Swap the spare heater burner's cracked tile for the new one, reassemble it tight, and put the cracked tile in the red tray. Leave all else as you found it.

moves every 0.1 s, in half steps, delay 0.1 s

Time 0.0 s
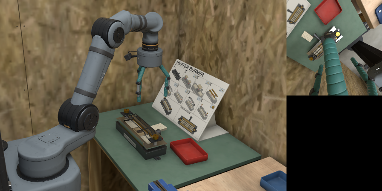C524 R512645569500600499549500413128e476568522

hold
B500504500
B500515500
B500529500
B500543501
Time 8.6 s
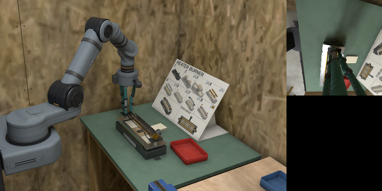C524 R488685618500600500504500600024e462578575

R497500500500478500500
R501500499500542500500
R503500500500594500500
R501500501500618500500
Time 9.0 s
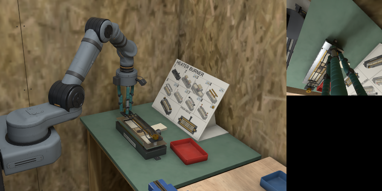C524 R488685618500600500484500599035e462578575

R499500501500620500500
R500500500500620500500e489496511
R501500499500620500500
R500500500500620500500
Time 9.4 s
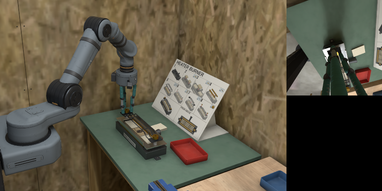C524 R488685618500600500567500575035e460578577

R500500500500620500500
R500500500500620500500
R500500500500620500500
R500500500501622501500
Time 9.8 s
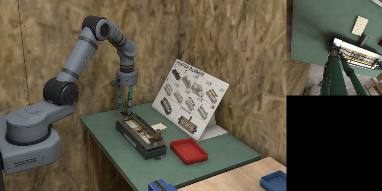C524 R488685618500600500600500494035e459577578

R500500500501620501500
R500500500500620500500
R500500500500620500500
R500500500500620500500
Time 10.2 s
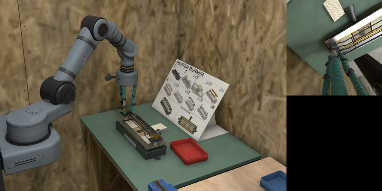C524 R488685618500600500557500418035e457578579

R500500500500620500500
R500500500500620500500
R500500500500618500500
R500500500500620500500
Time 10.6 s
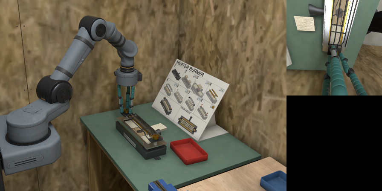C524 R488685618500600500472500404035e455578580

R500500500500622500500
R499500499500620500500
R500500500500612500481e484510507
R500498500500572500500
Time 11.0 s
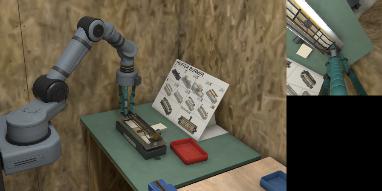C524 R488685618500600500407500463035e453579581

R499500501499530499500
R500500500
hold
R499500501500500500500
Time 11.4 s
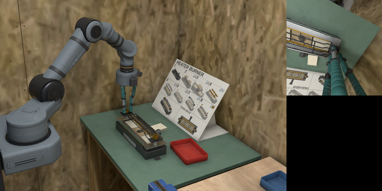C524 R488685618500600500400500496025e451580582

hold
R499500501500492500500
R499500501500450500500
R499500501500404500500
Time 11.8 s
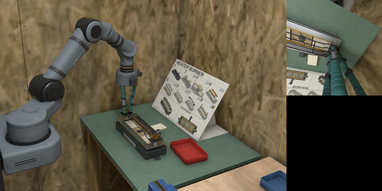C524 R488685618500600500400500494024e451580582

R499502501500382500500
R499502501500380500500
R499502501500380500500
R499502501500380500500
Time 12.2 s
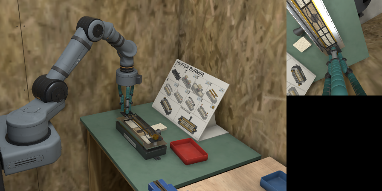C524 R488685618500600500434500425024e453579581

R500502503499380499500
R500502503499380499500
R500502503500380500500
R500502503500378500500
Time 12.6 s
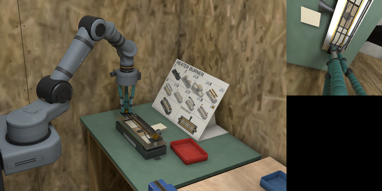C524 R488685618500600500517500401024e455578580

R500502503500380500500
R499502504500378500500
R499502504500378500500
R499502504500380500500
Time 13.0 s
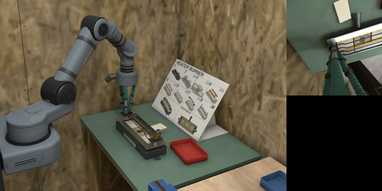C524 R488685618500600500588500453024e458577579

R499502504499380499500
R499502504499380499500
R497502503500380500500
R497502503500378500500
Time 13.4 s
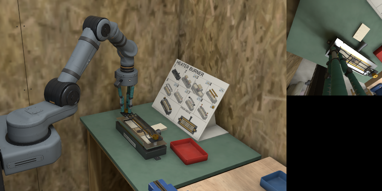C524 R488685618500600500592500539024e460577577

R497502503500380500500
R497502503500378500500
R497502503500378500500
R497502503500388500510
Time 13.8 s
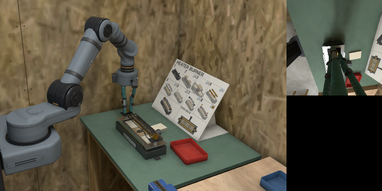C524 R488685618500600500527500596024e462578576

R497502503500426500500
R497502503500476500500
R500500500501542499500
R501500499500594500500
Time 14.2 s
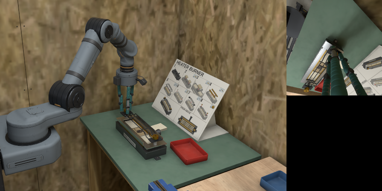C524 R488685618500600500473500596035e462579575

R501498499500618500500
R501500501500622500500e487496510
R500500500500620500500
R499500501500618500500
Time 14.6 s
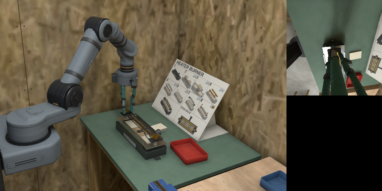C524 R488685618500600500549500587035e461578576

R500500500500622500500
R501500499500620500500
R500500500500620500500
R500500500500620500500
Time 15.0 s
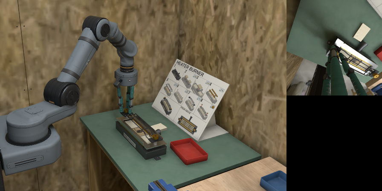C524 R488685618500600500599500516035e459578578

R500500500500620500500
R500500500500622500500
R500500500500622500500
R500500500500618500500
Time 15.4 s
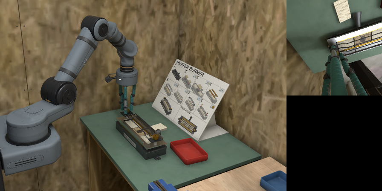C524 R488685618500600500574500432035e457578579

R500500500500620500500
R500500500500620500500
R500500500500620500500
R500500500500620500500
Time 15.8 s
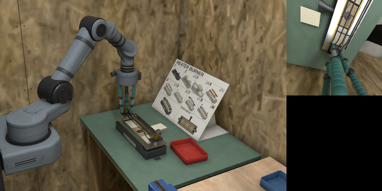C524 R488685618499600500494500400035e456578580

R500500500500620500500
R500500500500620500500
R500500500499620499500
R500500500499612499481
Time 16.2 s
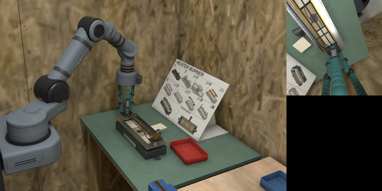C524 R488685618499600500418499443035e454579581

R500500500500574500500
R500500500500530500500
R500500500500508500500
hold
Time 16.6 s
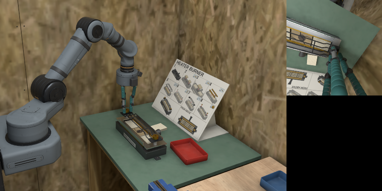C524 R488685618500600500400500495026e453580582

hold
hold
hold
R499500501500450500500
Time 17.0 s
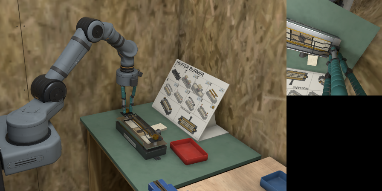C524 R488685618500600500400500496025e453580582

R499500501500400500500
R499500501500380500500
R499500501501380499500e501496499
R499500501501380499500
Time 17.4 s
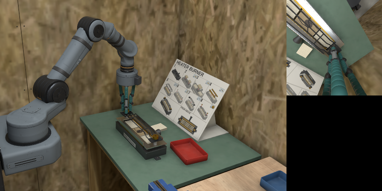C524 R488685618500600500419500441024e454579581

R499500501500380500500
R500500503500380500500
R500500503500380500500
R500500503500380500500
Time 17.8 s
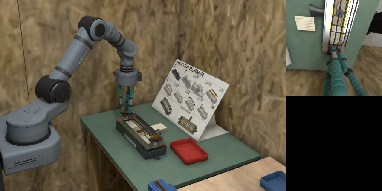C524 R488685618500600500495500400024e455578580

R500500503500378500500
R500500503500378500500
R499500504500380500500
R499500504500380500500
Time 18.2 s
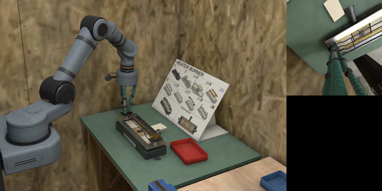C524 R488685618500600500575500434024e457578579

R499500504501380499500
R499500504501380499500
R499500504500380500500
R497500503500380500500
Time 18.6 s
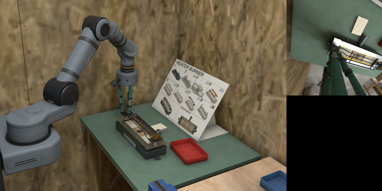C524 R488685618500600500598500517024e459577578

R497500503500378500500
R497500503500380500500
R497500503501380499500
R497500503501380499500
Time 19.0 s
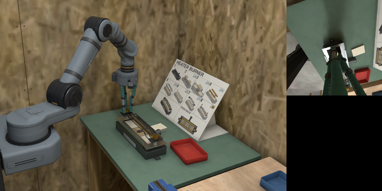C524 R488685618500600500547500588024e461578576

R497500503500386500510
R497500503500426500500
R497500503501476499500
R500500500501542499500
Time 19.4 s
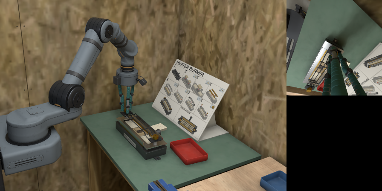C524 R488685618500600500474500597029e462578575

R500500497500594500500
R501500499500616500500
R501500501500620500500
R500500500501622501500e489498511
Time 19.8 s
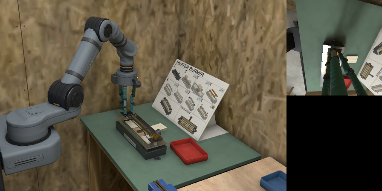C524 R488685618500600500527500596035e461578576

R500500500501620501500
R499500501500622500500
R500498500500620500500
R501500499500620500500
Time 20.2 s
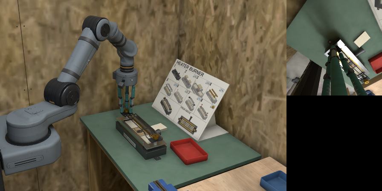C524 R488685618500600500592500538035e459577578

R500500500500620500500
R499500501499622501500
R500500500500620500500
R501500499500620500500
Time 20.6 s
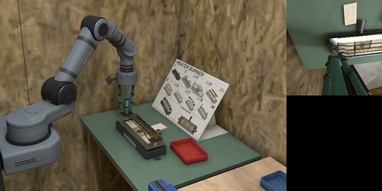C524 R488684618500600500587500451035e458578579

R499500499500618500500
R500500500500620500500
R500500500500620500500
R500500500500618500500
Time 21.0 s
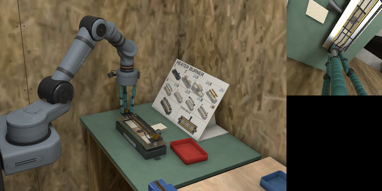C524 R488684618500600500516500401035e456578580

R500500500500620500500
R500500500500620500500
R500500500500622500500
R500500500500622500500
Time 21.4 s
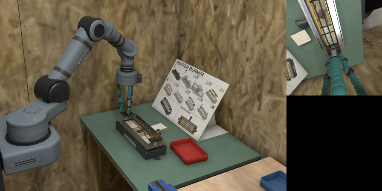C524 R488684618499600500433500426035e454579581

R500500500499620499500
R500500500499620499500
R500500500500614500481
R500500500500572500500
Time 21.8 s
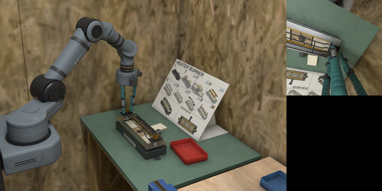C524 R488684618500600500400500507035e452580582

R500500500500532500500
hold
hold
R499500501500450500500
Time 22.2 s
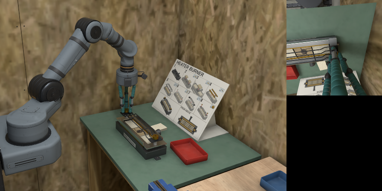C524 R488685618500600500408500540025e451581582

R499500501500400500500
R499500501500382500500
R499500501500378500500
R500500503500380500500
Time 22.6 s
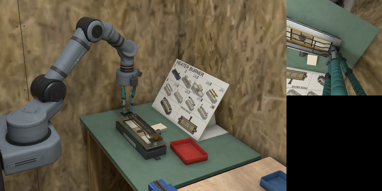C524 R488684618500600500402500482024e453580581

R500500503500380500500
R500500503501378499500
R499500504501380499500
R499500504500380500500
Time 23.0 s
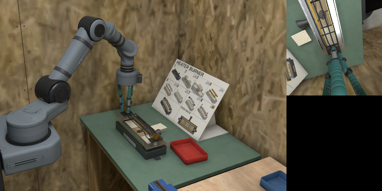C524 R488684618500600500452500412024e455578580

R497500503500378500500
R497500503500378500500
R497500503500380500500e501498499
R497500503500380500500
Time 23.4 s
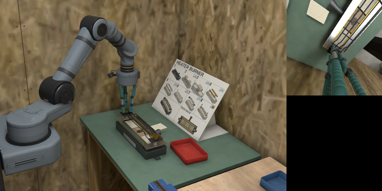C524 R488684618500600500539500408024e457578579

R497500503500380500500
R497500503500380500500
R497500503500380500500
R497500503500380500500
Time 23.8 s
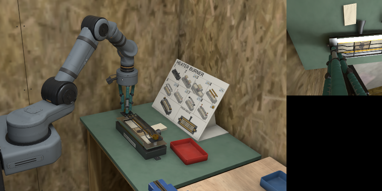C524 R488684618500600500596500473024e458577578

R497500503500378500500
R497500503500378500500
R497500503500380500500
R499500501500380500500
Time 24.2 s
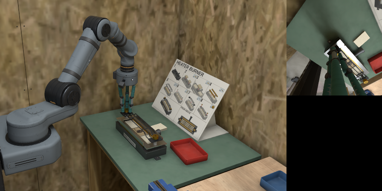C524 R488684618500600500581500558024e460578577

R499500501501380499500
R499500501501380499500
R499500501500386500510
R499500501500424500500
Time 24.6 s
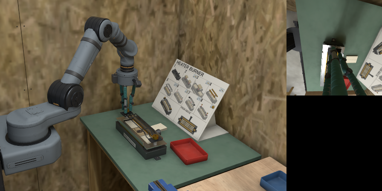C524 R488684618500600500505500600024e462578575

R499500501501476499500
R499500501501542499500
R499500501500594500500
R501500501500616500500
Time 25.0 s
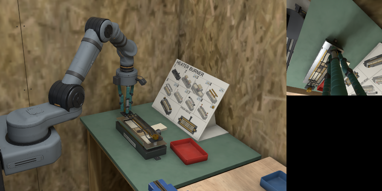C524 R488684618500600500485500599030e462578575

R503500500500620500500
R501500499500622500500
R499500499501622501500
R500500500501620501500
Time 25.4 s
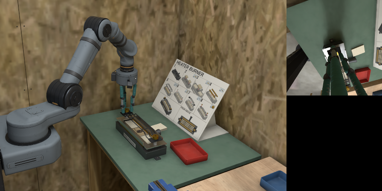C524 R488684618500600500567500574035e461578576

R500500500500620500500e486500511
R500500500500620500500
R499500501500620500500
R501500499500620500500
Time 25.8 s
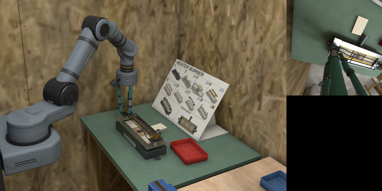C524 R488684618500600500600500494035e458577578

R501500499500620500500
R500500500500622500500
R499500501500620500500
R500500500500618500500
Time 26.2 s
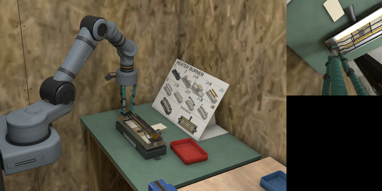C524 R488684618500600500557500418035e457578579

R501500499500618500500
R500500500500620500500
R500498500500620500500
R500500500500622500500
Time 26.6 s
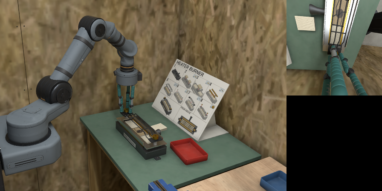C524 R488684618500600500472500404035e455578580

R500500500500620500500
R500500500500620500500
R500500500500620500500
R500500500500620500500
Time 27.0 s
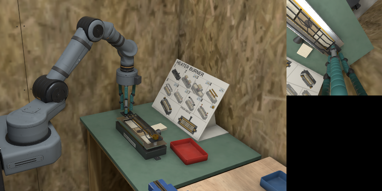C524 R488684618500600500407500462035e453579581

R500500500500612500481
R500500500500574500500
R500500500499532499500
hold
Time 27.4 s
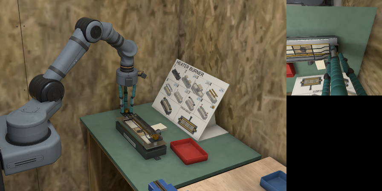C524 R488684618500600500407499536030e451580581

R500500503500500500500
hold
hold
hold
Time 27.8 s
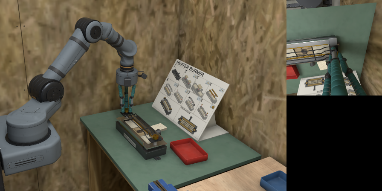C524 R488684618500600500408500540025e451581582

hold
R500500503500450500500
R500500503500400500500
R500500503500380500500
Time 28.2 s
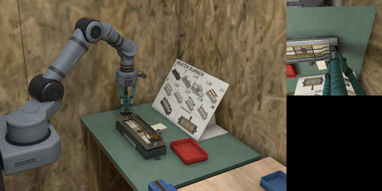C524 R488684618500600500404500527024e452580582

R500500503500376500500
R499500504500378500500
R499500504500378500500
R499500504500378500500
